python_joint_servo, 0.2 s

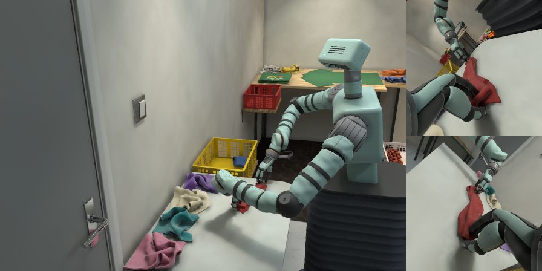R joints 57 55 -83 121 36 -44 58, 389 -69 135, 6 9 -99, 57 81 11, 19, tips 13 23 105, 18 55 105, 4 55 105. L joints 38 40 -31 84 116 -91 -45, 463 165 133, -2 -10 -100, 14 99 -10, 29, tips 13 -19 105, 18 -60 105, 3 -60 105. Torso joints 237. Base. Camera 153 1553 997, 29 -89 -36, -96 -29 -3
right.servo_j([0.998, 0.965, -1.445, 2.105, 0.634, -0.764, 1.010])
right.gripper.move(0.019)
right.move_thumb(0.013, 0.023, 0.105)
right.move_index(0.018, 0.055, 0.105)
right.move_middle(0.004, 0.055, 0.105)
left.servo_j([0.658, 0.702, -0.547, 1.469, 2.032, -1.595, -0.784])
left.gripper.move(0.029)
left.move_thumb(0.013, -0.019, 0.105)
left.move_index(0.018, -0.060, 0.105)
left.move_middle(0.003, -0.060, 0.105)
torso.move(0.237)
base.move(0.000, 0.000, 0.000)

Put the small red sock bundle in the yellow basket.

right.servo_j([1.040, 0.995, -1.465, 2.148, 0.646, -0.775, 1.044])
right.move_index(0.018, 0.056, 0.105)
right.move_middle(0.003, 0.055, 0.105)
left.servo_j([0.661, 0.741, -0.534, 1.502, 2.067, -1.611, -0.754])
left.gripper.move(0.028)
left.move_thumb(0.013, -0.018, 0.104)
